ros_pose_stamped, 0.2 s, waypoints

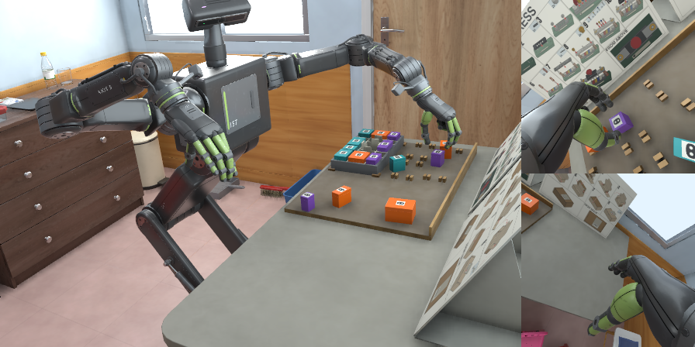R 378 -442 251, 0 0 -100, 100 0 0, 96, tips 15 -12 123, 21 106 124, 4 106 125, -13 107 122, -28 104 102. L 598 258 84, -1 0 -100, -100 2 1, 44, tips 15 -18 124, 24 -77 125, 6 -77 125, -10 -40 65, -21 -39 59. Camera 1075 -1122 658, -58 70 -41, 79 60 -10
right_pose: {position: {x: 0.3780, y: -0.4420, z: 0.2505}, orientation: {x: -0.707, y: -0.707, z: 0.000, w: 0.001}}
right_gripper: {position: 0.0960}
right_thumb: {thumb_x: 0.0149, thumb_y: -0.0120, thumb_z: 0.1231}
right_index: {index_x: 0.0211, index_y: 0.1056, index_z: 0.1242}
right_middle: {middle_x: 0.0039, middle_y: 0.1063, middle_z: 0.1253}
right_ring: {ring_x: -0.0125, ring_y: 0.1067, ring_z: 0.1216}
right_little: {little_x: -0.0282, little_y: 0.1044, little_z: 0.1022}
left_pose: {position: {x: 0.5980, y: 0.2576, z: 0.0840}, orientation: {x: 0.700, y: -0.714, z: -0.002, w: 0.003}}
left_gripper: {position: 0.0442}
left_thumb: {thumb_x: 0.0151, thumb_y: -0.0182, thumb_z: 0.1244}
left_index: {index_x: 0.0237, index_y: -0.0773, index_z: 0.1252}
left_middle: {middle_x: 0.0063, middle_y: -0.0774, middle_z: 0.1250}
left_ring: {ring_x: -0.0101, ring_y: -0.0402, ring_z: 0.0652}
left_little: {little_x: -0.0213, little_y: -0.0390, little_z: 0.0588}

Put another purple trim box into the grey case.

right_pose: {position: {x: 0.3774, y: -0.4415, z: 0.2510}, orientation: {x: -0.707, y: -0.708, z: -0.001, w: 0.001}}
left_pose: {position: {x: 0.6010, y: 0.2576, z: 0.0795}, orientation: {x: 0.707, y: -0.707, z: 0.002, w: 0.000}}
left_gripper: {position: 0.0382}
left_thumb: {thumb_x: 0.0151, thumb_y: -0.0242, thumb_z: 0.1234}
left_index: {index_x: 0.0237, index_y: -0.0743, index_z: 0.1252}
left_middle: {middle_x: 0.0063, middle_y: -0.0744, middle_z: 0.1250}
left_ring: {ring_x: -0.0101, ring_y: -0.0402, ring_z: 0.0642}
left_little: {little_x: -0.0213, little_y: -0.0390, little_z: 0.0578}
